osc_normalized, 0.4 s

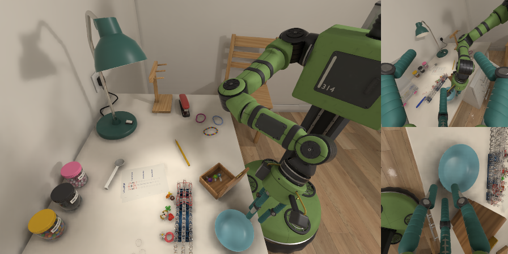R 539 -10 807, 44 -12 -89, 83 -31 45, 29. L 486 154 1158, -7 -99 -7, -99 7 8, 102. Camera 816 4 1305, -54 -51 -67, -70 71 2

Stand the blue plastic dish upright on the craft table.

[-0.053, 0.020, 0.282, 0.000, 0.000, 0.000, 0.43, 0.000, 0.000, 0.000, 0.000, 0.000, 0.000, -1.00]
